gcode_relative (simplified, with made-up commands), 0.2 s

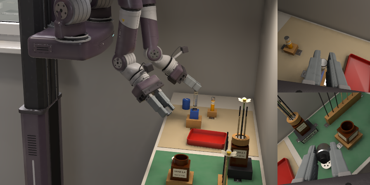R 431 -369 1050, 71 -33 -62, -53 -83 -16, 26. L 511 -10 1023, 79 16 -59, 19 -98 -1, 15. Base. Camera 571 -1777 1596, -15 93 -33, 99 17 2

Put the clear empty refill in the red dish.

T1 G91 G1 X0.0 Y0.0 Z0.0 A0.0 B0.0 C0.0 S0.0
T2 G91 G1 X11.4 Y-27.7 Z12.1 A-0.1 B0.1 C-4.7 S9.3
